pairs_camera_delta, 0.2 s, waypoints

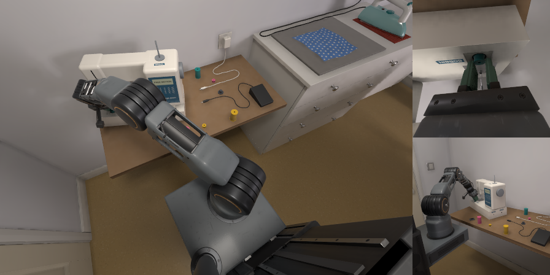R -443 -146 793, -11 7 99, -97 21 -12, 19. Base. Camera 705, 0 -51 -86

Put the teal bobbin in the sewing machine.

position x=+0 y=+0 z=+0 grip=+13 | base forward=+0 left=+0 turn_left=+0.0
